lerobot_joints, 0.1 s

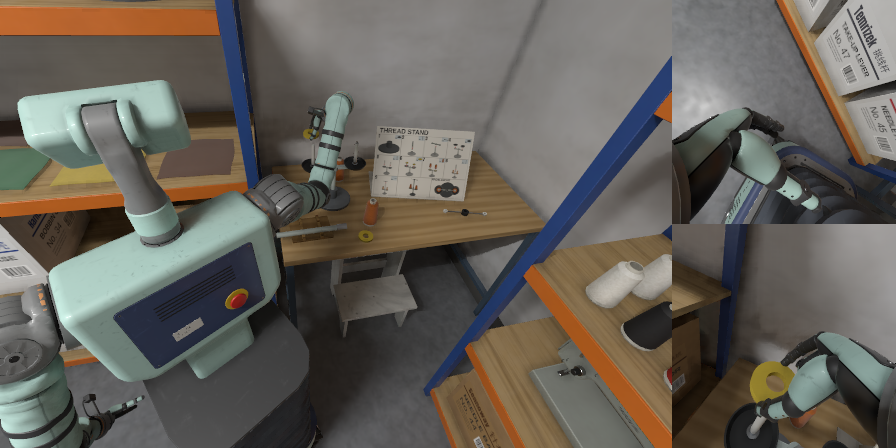R joints 29 45 62 95 89 -139 58, 393 -623 1081, 30 29 -91, 80 -59 7, 35, tips 13 5 105, 13 68 105, 5 38 52. L joints -10 18 -5 53 94 -47 31, 195 261 505, 7 -90 -43, -42 -42 81, 81, tips 13 10 103, 18 -89 104, 3 -89 105. Torso joints 263. Base. Camera -426 44 1657, 50 -51 -70, -67 -74 6
{"right_j1.pos": 29.4, "right_j2.pos": 45.1, "right_j3.pos": 61.6, "right_j4.pos": 95.2, "right_j5.pos": 89.5, "right_j6.pos": -138.5, "right_j7.pos": 58.3, "right_grip.pos": 44, "right_thumb_x.pos": 13.3, "right_thumb_y.pos": 5.1, "right_thumb_z.pos": 104.6, "right_index_x.pos": 13.2, "right_index_y.pos": 68.4, "right_index_z.pos": 105.2, "right_middle_x.pos": 5.4, "right_middle_y.pos": 37.8, "right_middle_z.pos": 52.4, "left_j1.pos": -10.2, "left_j2.pos": 17.9, "left_j3.pos": -5.5, "left_j4.pos": 52.9, "left_j5.pos": 94.1, "left_j6.pos": -46.7, "left_j7.pos": 30.5, "left_grip.pos": 100, "left_thumb_x.pos": 12.8, "left_thumb_y.pos": 10.3, "left_thumb_z.pos": 103.3, "left_index_x.pos": 17.8, "left_index_y.pos": -89.0, "left_index_z.pos": 104.3, "left_middle_x.pos": 3.4, "left_middle_y.pos": -89.5, "left_middle_z.pos": 105.3, "t1.pos": 263.4, "forward.pos": 0.0, "left.pos": 0.0, "turn_left.pos": 0.0}

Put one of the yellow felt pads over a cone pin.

{"right_j1.pos": 25.5, "right_j2.pos": 44.8, "right_j3.pos": 62.6, "right_j4.pos": 95.8, "right_j5.pos": 91.8, "right_j6.pos": -137.1, "right_j7.pos": 56.9, "right_grip.pos": 25, "right_thumb_x.pos": 14.0, "right_thumb_y.pos": 14.3, "right_thumb_z.pos": 104.5, "right_index_x.pos": 13.7, "right_index_y.pos": 60.6, "right_index_z.pos": 104.5, "right_middle_x.pos": 5.4, "right_middle_y.pos": 37.9, "right_middle_z.pos": 52.4, "left_j1.pos": -10.0, "left_j2.pos": 17.9, "left_j3.pos": -5.5, "left_j4.pos": 52.7, "left_j5.pos": 94.1, "left_j6.pos": -46.7, "left_j7.pos": 30.5, "left_grip.pos": 100, "left_thumb_x.pos": 12.8, "left_thumb_y.pos": 10.3, "left_thumb_z.pos": 103.3, "left_index_x.pos": 17.8, "left_index_y.pos": -89.0, "left_index_z.pos": 104.3, "left_middle_x.pos": 3.4, "left_middle_y.pos": -89.5, "left_middle_z.pos": 105.3, "t1.pos": 263.3, "forward.pos": 0.0, "left.pos": 0.1, "turn_left.pos": 0.0}
